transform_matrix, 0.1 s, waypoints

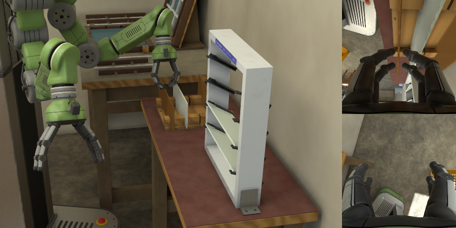R 270 -531 943, 15 -42 -89, -79 -59 15, 126, tips 18 -74 147, 18 74 147, -18 74 147, -18 -74 147. L 408 198 855, 12 -35 -93, 95 31 0, 15, tips 18 15 146, 18 -16 147, -18 -15 147, -18 15 146. Base. Camera 636 -1527 1557, -11 90 -43, 99 12 0
right matrix: 0.589 -0.795 0.148 0.270 -0.688 -0.589 -0.424 -0.531 0.424 0.148 -0.894 0.943; gripper: 0.126; thumb: 0.018 -0.074 0.147; index: 0.018 0.074 0.147; middle: -0.018 0.074 0.147; ring: -0.018 -0.074 0.147
left matrix: -0.287 0.951 0.115 0.408 0.883 0.310 -0.352 0.198 -0.370 0.001 -0.929 0.855; gripper: 0.015; thumb: 0.018 0.015 0.146; index: 0.018 -0.016 0.147; middle: -0.018 -0.015 0.147; ring: -0.018 0.015 0.146
base: 0.000 0.000 0.000

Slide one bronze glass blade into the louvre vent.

right matrix: 0.592 -0.792 0.148 0.271 -0.692 -0.594 -0.411 -0.532 0.413 0.140 -0.900 0.943
left matrix: -0.293 0.948 0.125 0.408 0.879 0.319 -0.354 0.198 -0.376 0.006 -0.927 0.834; gripper: 0.014; thumb: 0.018 0.014 0.147; index: 0.018 -0.014 0.147; middle: -0.018 -0.014 0.147
